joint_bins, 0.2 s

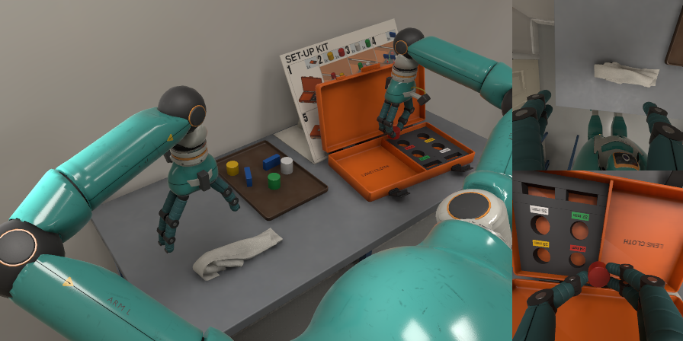R joints 106 105 -67 83 104 -97 -83, 482 -534 80, 1 1 -100, 2 100 1, 22, tips 0 -20 145, 12 19 146, -12 19 146. L joints 144 64 -77 108 -59 98 -12, 428 99 170, 0 0 -100, 0 -100 0, 126, tips 0 75 145, 12 -74 147, -12 -74 147. Torso joints 329. Base. Camera -138 377 744, 65 -47 -60, -62 -79 -5

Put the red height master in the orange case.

119 129 124 113 129 136 109 15 128 128 128 128 128 128 128 128 128 128 128 128 128 128 128 128 255 128 128 128 128 128 128 128 128 128 128 128 128 128
